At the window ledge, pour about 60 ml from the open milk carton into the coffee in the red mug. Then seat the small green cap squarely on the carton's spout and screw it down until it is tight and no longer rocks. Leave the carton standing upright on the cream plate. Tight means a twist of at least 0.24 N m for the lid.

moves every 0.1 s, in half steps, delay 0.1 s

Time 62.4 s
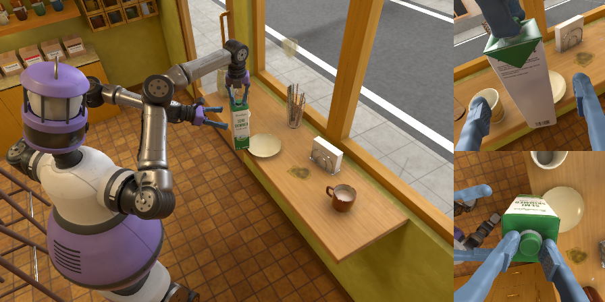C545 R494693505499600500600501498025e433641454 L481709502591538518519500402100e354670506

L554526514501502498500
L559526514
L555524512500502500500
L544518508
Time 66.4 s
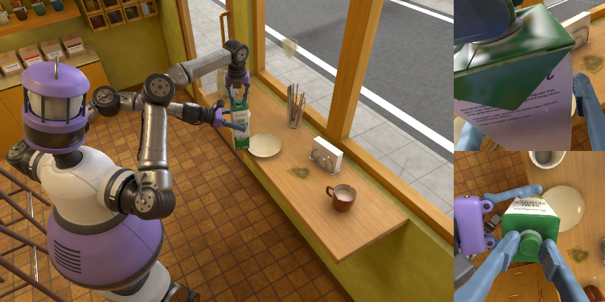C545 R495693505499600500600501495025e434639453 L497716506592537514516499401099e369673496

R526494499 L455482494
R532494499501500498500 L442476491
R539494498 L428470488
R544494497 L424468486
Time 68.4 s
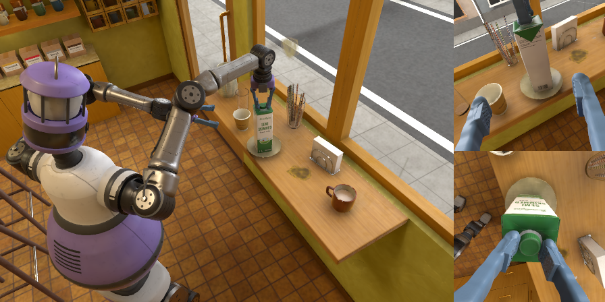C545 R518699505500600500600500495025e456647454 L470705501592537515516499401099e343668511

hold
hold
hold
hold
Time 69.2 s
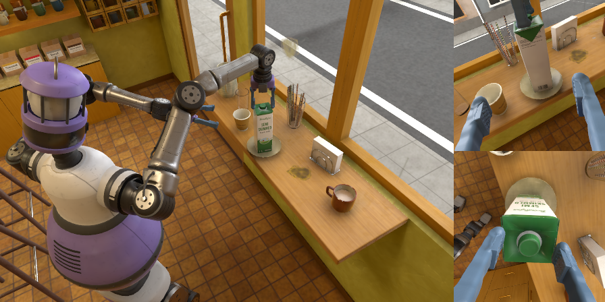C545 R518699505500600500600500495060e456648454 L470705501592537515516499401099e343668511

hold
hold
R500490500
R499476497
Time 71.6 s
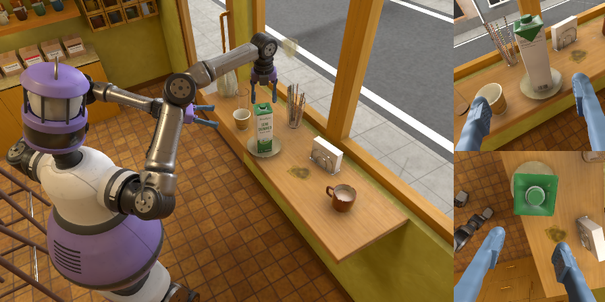C545 R518683492500600500600500495060e451636448 L470705501592537515516499401099e343668511

hold
hold
hold
hold
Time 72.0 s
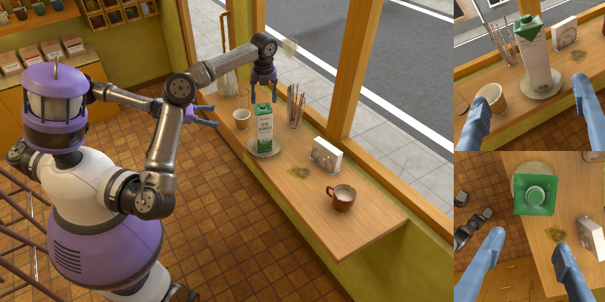C545 R518683492500600500600500495060e451636448 L470705501592537515516499401099e343668511

hold
hold
hold
hold
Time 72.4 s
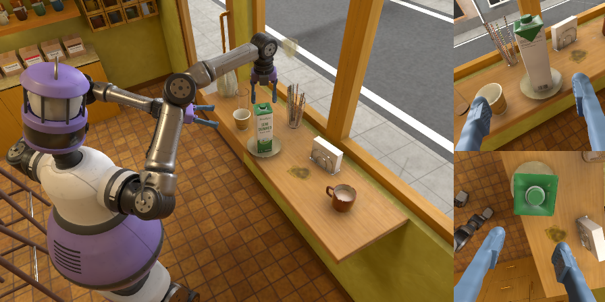C545 R518683492500600500600500495060e451636448 L470705501592537515516499401099e343668511

done
